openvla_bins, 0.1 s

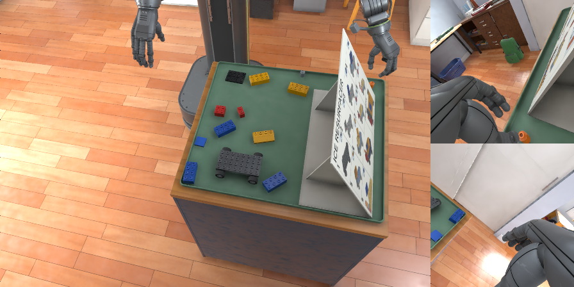R -164 -255 979, 10 52 85, -30 83 -47, 81, tips 13 -10 103, 18 89 104, 3 90 105, -11 90 102, -24 88 86. L 505 -230 1106, -2 62 79, -65 -60 46, 28, tips 13 -19 104, 20 -59 105, 5 -60 105, -8 -34 55, -18 -33 50. Base. Camera 958, -10 -52 -85

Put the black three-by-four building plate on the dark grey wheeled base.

128 128 128 128 128 128 255 128 128 128 128 128 128 128 128 128 128 128 128 128 128 128 128 131 133 129 128 126 87 128 128 128 128 128 128 128 128 128 128 128 128 128 128 128 128 128 128
